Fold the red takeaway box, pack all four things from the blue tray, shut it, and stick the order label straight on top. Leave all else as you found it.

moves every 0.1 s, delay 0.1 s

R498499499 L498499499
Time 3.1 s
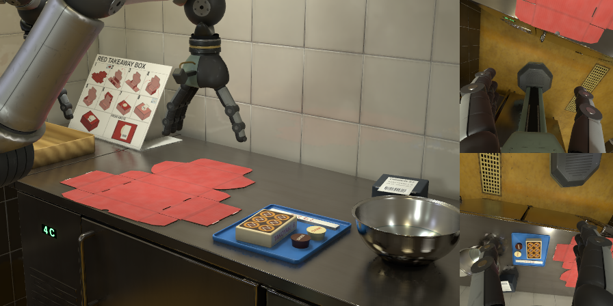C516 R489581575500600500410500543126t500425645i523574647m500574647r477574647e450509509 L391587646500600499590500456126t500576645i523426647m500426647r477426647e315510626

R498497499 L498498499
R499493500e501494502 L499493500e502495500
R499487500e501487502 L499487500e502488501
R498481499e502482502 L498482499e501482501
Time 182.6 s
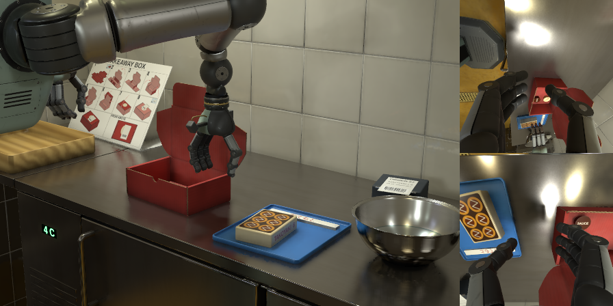C516 R493625651500600500419500559066t500457645i523542646m500542646r477541647e504522586 L395600706529596504556480580029t500524645i523478647m500477646r477477646e302514708

R533503467500497500500t500498500i500501500m500501500r500501500
R534504466500497500500t500496500i500504500m500504500r500505500
R532505468500497500500t500498500i500502500m500501500r500501500e505499474
R530508470t500495500i500505500m500505500r500505500
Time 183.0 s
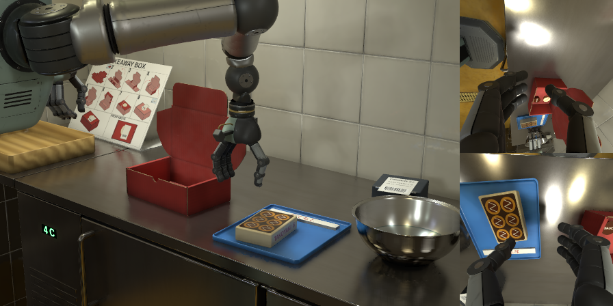C516 R508626637500600500417500555073t500454645i523544646m500545646r477545647e509523571 L395600706529596504556480580029t500524645i523478647m500477646r477477646e302515708

R526510475500498500500t500498500i500501500m500501500r500501500 L499499499
R522516478500497500500t500496500i500504500m500504500r500504500
R519519483500497499500t500493500i500507500m500506500r500507500
R511513489t500490500i500510500m500510500r500510500
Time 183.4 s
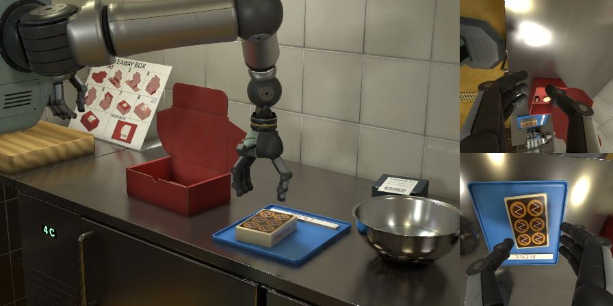C516 R519632627500600500415500552079t500451645i523548647m500548646r477548647e510524562 L395600706529596504556480580029t500524645i523478647m500477646r477477646e302515708

R503504496t500487500i500511500m500512500r500511500
R499500499500500500500t500488500i500510500m500510500r500510500
hold
Rm500503500
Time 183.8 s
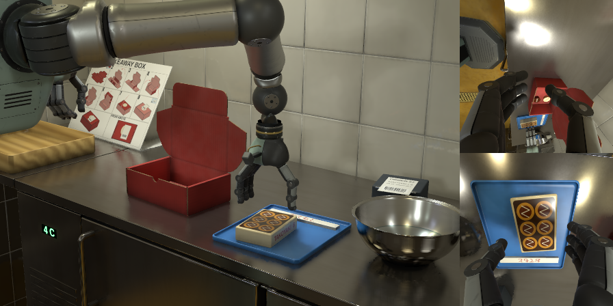C516 R521635625500600500414500551104t500438645i523560647m500560647r477560647e511526560 L395600706529596504556480580029t500524645i523478647m500477646r477477646e302515708

Rt500498500
R499499500t500500499
R498499500 L499499500
hold
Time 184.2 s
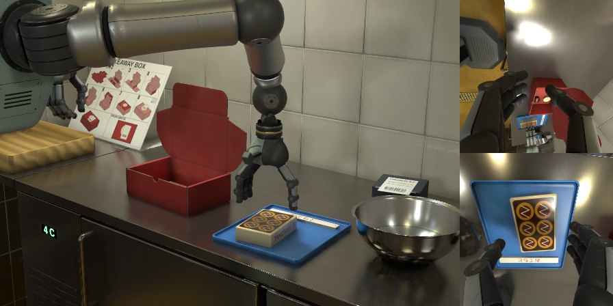C516 R521634625500600500414500552107t500436645i523562647m500562647r477562647e511526561 L395600706529596504557480580029t500524645i523478647m500477646r477477646e302515708

hold
hold
R498513498500499500500i500499500r500499500
R497527496t500502500m500499500
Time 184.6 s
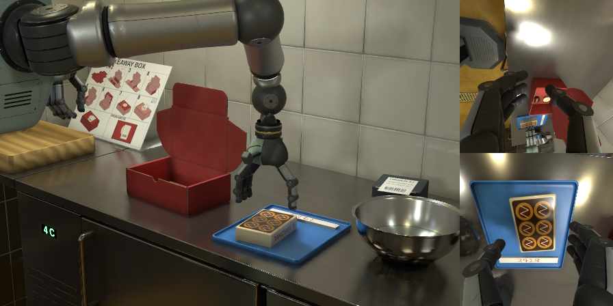C516 R521635626500600500414500551107t500437645i523562647m500562647r477562647e511526561 L395600706529596504556480580029t500524645i523478647m500477646r477477646e302515708

R498530496t500503501r500500499
R499525498t500507501i500498500m500497500r500498500
R499520499t500502500i500498500
R499515499t500503500e500505508
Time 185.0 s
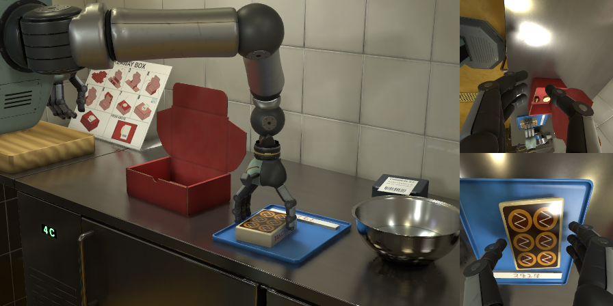C516 R520648624500600500414500551102t500440645i523560647m500560647r477561647e511532563 L395600706529596504556480580029t500524645i523478647m500477646r477477646e302515708

R499508499t500507501i500495501m500495501r500495501e499503506
Rt500499500i500499500m500499500r500499500
hold
Rt500496499i500500499m500500499r500500499
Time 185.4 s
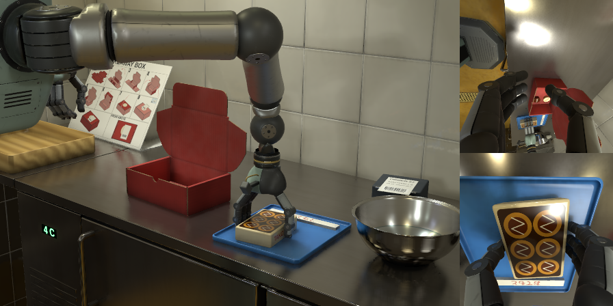C516 R520651624500600500414500551097t500443646i523557647m500557647r477558647e511534564 L395600706529596504557480580029t500524645i523478647m500477646r477477646e302515708

Ri500496500m500496500r500496500
Ri500492500m500492500r500493500
Rt500499500i500490500m500489500r500490500
Ri500489500m500488500r500489500
Ri500490500m500499500r500489500
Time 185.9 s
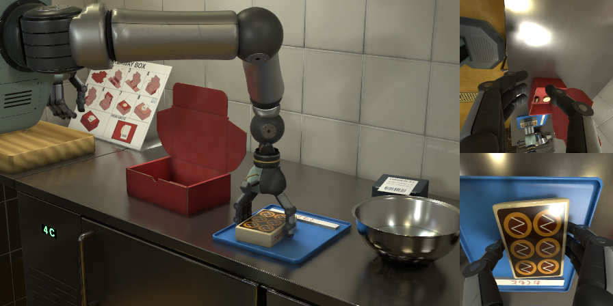C516 R520651624500600500414500551094t500439645i523551647m500551647r477552647e511534564 L395600706529596504556480580029t500524645i523478647m500477646r477477646e302515708

Rt500509501i500499500m500499500r500501500
Rt500520501i500498500m500496500r500498500
Rt500530500i500493500m500489500r500494500
Ri500488500m500487500r500488500
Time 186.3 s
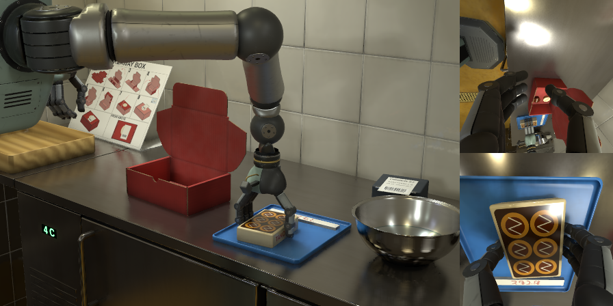C516 R520651624500600500414500551089t500441645i523548647m500548647r477548647e511534564 L395600706529596504556480580029t500524645i523478647m500477646r477477646e302515708

Rt500527498i500482499m500482499r500483499
Rm500481499r500482499
hold
hold
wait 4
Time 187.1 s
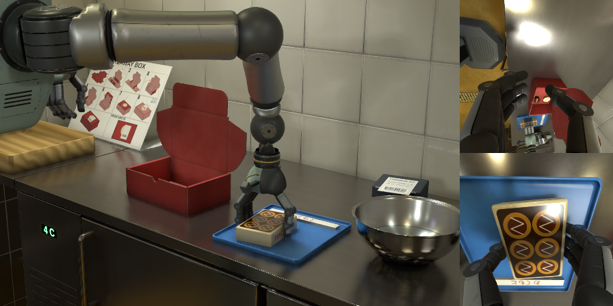C516 R520651624500600500414500551085t500445645i523548647m500548647r477548647e511534564 L395600706529596504556480580029t500524645i523478647m500477646r477477646e302515708

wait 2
R500490499
R499481499
R498474501
R497469501500501500500
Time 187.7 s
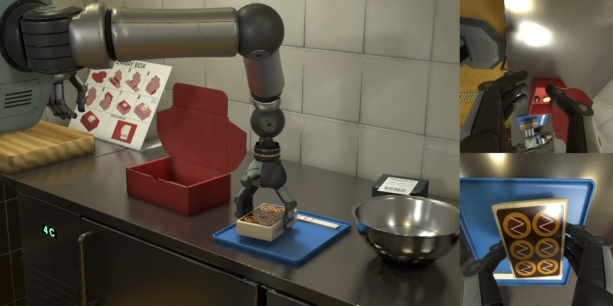C516 R520646624500600500414500551085t500445645i523547647m500547647r477548647e511532563 L395600706529596504557480580029t500524645i523478647m500477646r477477646e302515708

R493463507500502500500
R489460513500502500500e497479508
R484467519500502500500e497484514
R481477522500503500500e496490521
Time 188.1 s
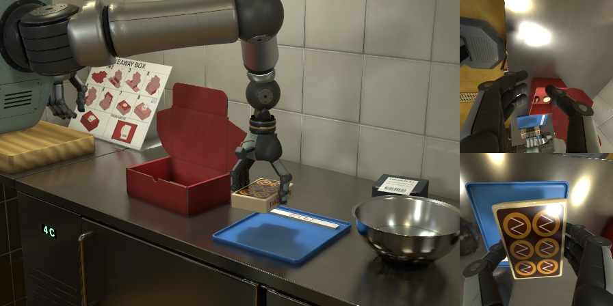C516 R517630629500600501415500553085t500445645i523547647m500547647r477548647e510525562 L395600706529596504556480580029t500524645i523478647m500477646r477477646e302515708

R476485527499504500500 L499500499
R472487533500504500500
R468490537500503500500
R465492539500503500500
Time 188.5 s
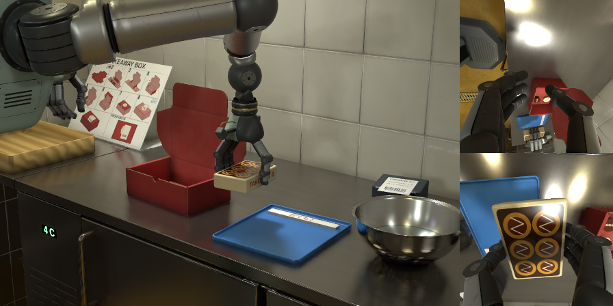C516 R506624642500600500418500558085t500445645i523547647m500547647r477548647e508521572 L395600706529596504556480580029t500524645i523478647m500477646r477477646e302515708

R465494537500503500500
R466496537500503500500e484500541
R466498535500502500500e482500540
R466499534501502500500e480503539
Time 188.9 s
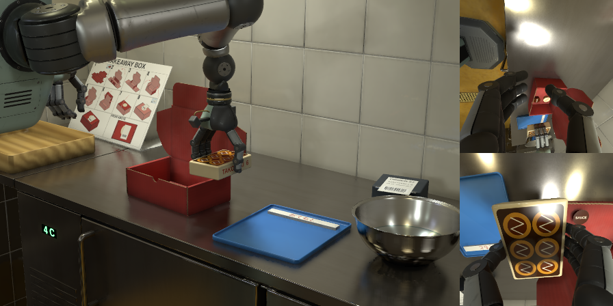C516 R491623659500600500421500561085t500445645i523547647m500547647r477548647e503521589 L395600706529596504556480580029t500524645i523478647m500477646r477477646e302514708

R467499533501502500500e479503536
R466498533501502500500
R467498533
R468499532500502500500
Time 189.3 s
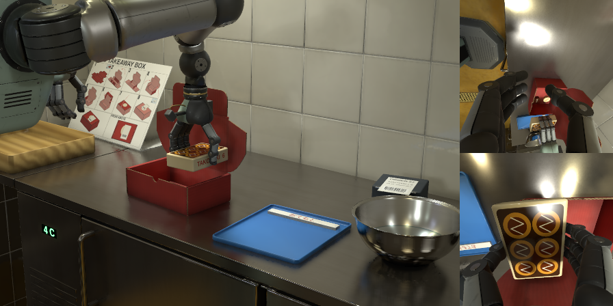C516 R475623674500600500423500563085t500445645i523547647m500547647r477548647e494522605 L395600706529596504556480580029t500524645i523478647m500477646r477477646e302515708

R469500530
R470503529
R472508528
R476510525
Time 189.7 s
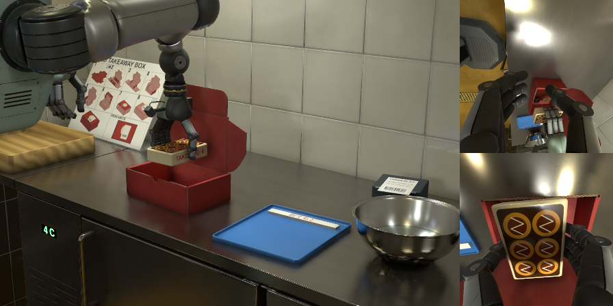C516 R462624688500600499424500564085t500445645i523547647m500547647r477548647e481525619 L394600707529596504556480580029t500524645i523478647m500477646r477477646e302515708

R486507513
R496502503
hold
R500498497501500500500
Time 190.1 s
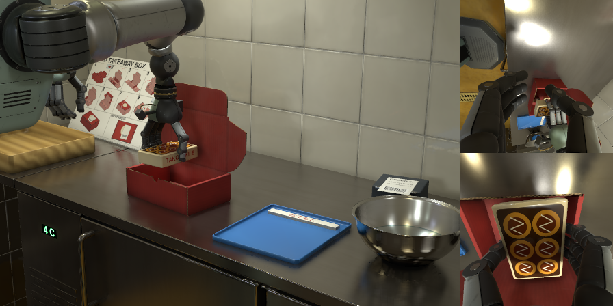C516 R457627694500600500424500564085t500445645i523547647m500547647r477548647e473529625 L394600707529596504556480580029t500524645i523478647m500477646r477477646e302515708

hold
hold
hold
hold
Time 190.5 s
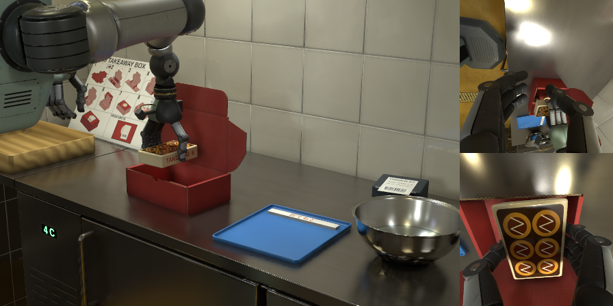C516 R457627693500600500424500564085t500445645i523547647m500547647r477548647e474529625 L394600706529596504556480580029t500524645i523478647m500477646r477477646e302515708

R502499498
R502499497
hold
hold
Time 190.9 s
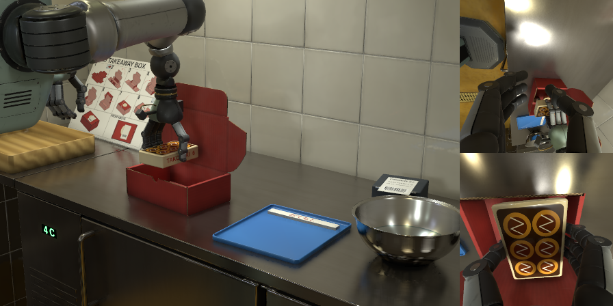C516 R457627693500600500424500564085t500445645i523547647m500547647r477548647e474529625 L395600706529596504556480580029t500524645i523478647m500477646r477477646e302515708

hold
R501507501500503500500
R502515503500505500500
R502518502
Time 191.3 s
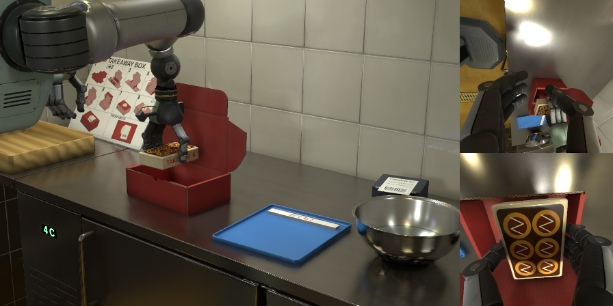C516 R457629694500600500425500567085t500445645i523547647m500547647r477548647e473530625 L394600706529596504556480580029t500524645i523478647m500477646r477477646e302515708

R501516500500501500500
R500517498e493510503
R500518498e494511505
R500521498e493514504
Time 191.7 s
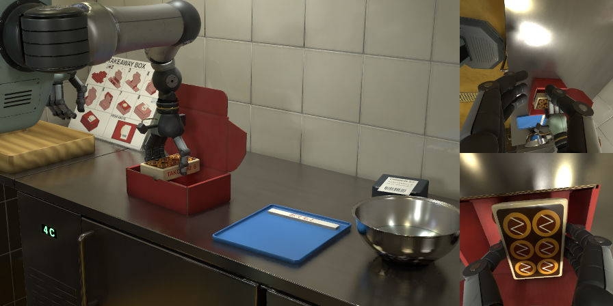C516 R458638694500600500427500568085t500445645i523547647m500547647r477548647e471535627 L395600707529596504556480580029t500524645i523478647m500477646r477477646e302515708

R499524498
R500521498
R500517498
R500513498
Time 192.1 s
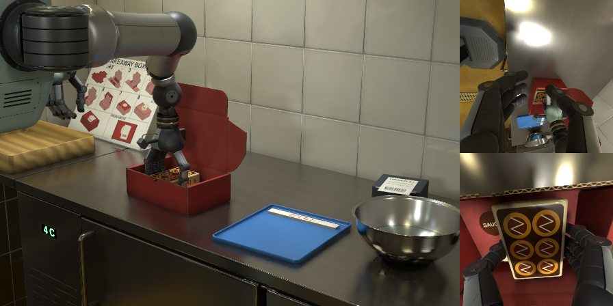C516 R458647695500600500427500568085t500445644i523547647m500547647r477548647e469541628 L394600707529596504556480580029t500524645i523478647m500477646r477477646e302514708

R500510498
hold
hold
R500499498
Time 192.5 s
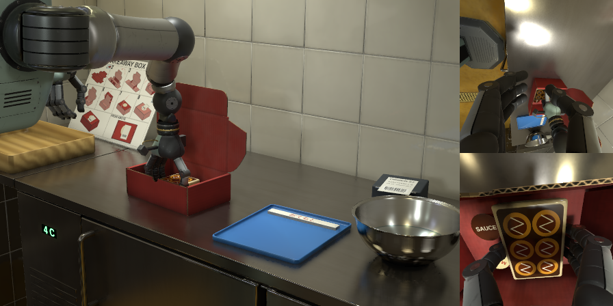C516 R458651694500600500427500568085t500445644i523547647m500547647r477548647e468544628 L395600706529596504556480580029t500524645i523478647m500477646r477477646e302514708

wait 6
L501499498
hold
hold
hold
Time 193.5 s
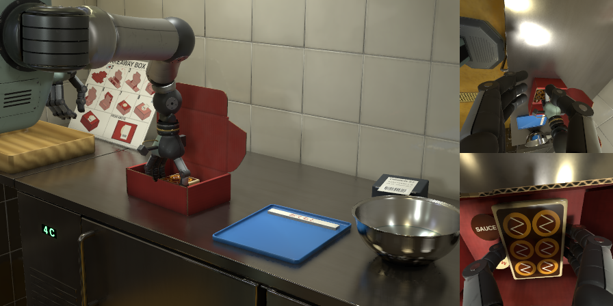C516 R458651694500600500427500568086t500444644i523548647m500548647r477548647e468544628 L395600706529596504556480580029t500524645i523478647m500477646r477477646e303514708

Rt500514501i500492500m500491500r500492500
Rt500501500i500500501m500500501r500500501
Rt500499500i500501500m500501500r500501500
hold
R500500498t500500501i500500499m500500499r500500499
Rt500499500i500501500m500501500r500501500
Rt500497500i500505500m500505500r500505500
Ri500507500m500507500r500507500
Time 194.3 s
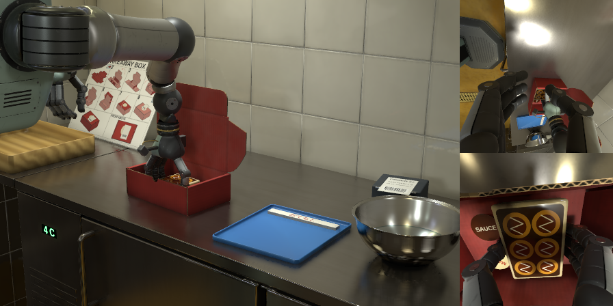C516 R458651694500600500427500568091t500441644i523550646m500550646r477550647e468544628 L395600706529596504556480580029t500524645i523478647m500477646r477477646e303514708

Rt500499500i500505500m500505500r500505500
Rt500501501m500502500r500502500
Rt500503501
hold
Rt500502500
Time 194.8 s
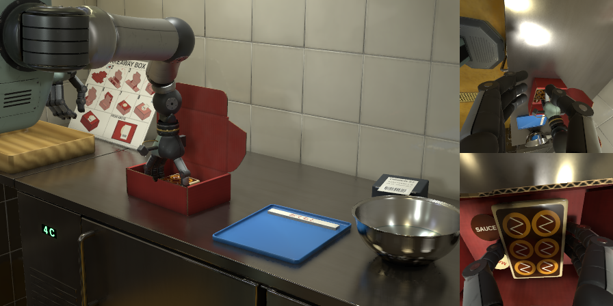C516 R458651694500600500427500568096t500442645i523556647m500556647r477556647e468544628 L395600706529596504556480580029t500524645i523478647m500477646r477477646e302514708

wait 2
Rt500501500
R500493498
R500482498
R500472498
R501466496t500502500
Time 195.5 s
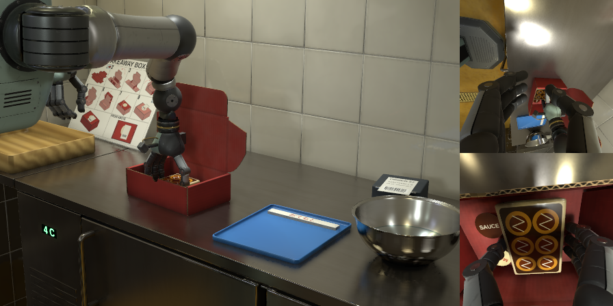C516 R458648694500600500427500568096t500442645i523556647m500556647r477556647e469542628 L395600706529596504556480580029t500524645i523478647m500477646r477477646e302514708

R502461495t500501500
R503455494500499500500e509471494
R502462494e506475495
R501482496
